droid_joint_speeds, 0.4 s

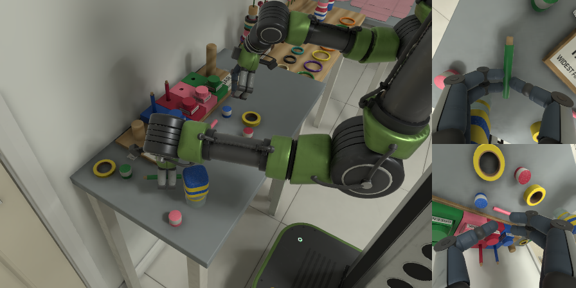R joints -26 -2 102 -22 -77 -98, 474 -22 106, 8 38 -92, -68 70 23, 17, tips 0 -17 129, 12 16 131, -12 16 130. L joints 17 -2 89 38 -73 100, 485 281 29, 5 5 -100, 58 -82 -1, 5, tips 0 16 128, 12 -8 130, -12 -6 129. Torso joints 803. Base. Camera 135 650 689, 35 -60 -72, -84 -53 3

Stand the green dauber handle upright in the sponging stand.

[0.50, 0.51, -0.94, 1.28, -0.58, 0.33, 0.87, 0.000, 0.000, 0.000, 0.000, 0.000, 0.000, 0.000, 0.000, 0.000, -0.34, 0.01, 0.30, -0.18, -0.54, -1.26, 1.00, 0.000, 0.000, 0.000, 0.000, 0.000, 0.000, 0.000, 0.000, 0.000, 0.000, 0.000, 0.000, 0.000]
